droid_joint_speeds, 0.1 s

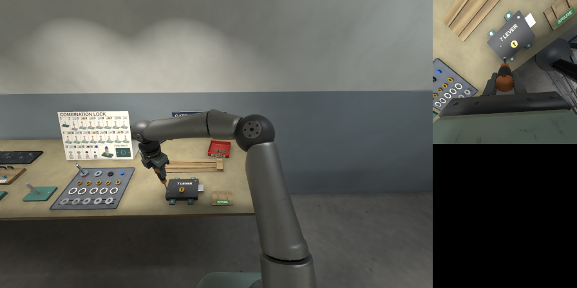R joints -4 52 68 86 -51 75 -69, 455 395 208, 2 -1 -100, -55 -83 0, 31. Torso joints 530. Camera 16 150 750, 76 1 -65, 1 -100 0

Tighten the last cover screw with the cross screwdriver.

[-0.22, -0.23, -0.47, -0.10, 0.43, -0.15, 1.96, 0.80, -0.001]
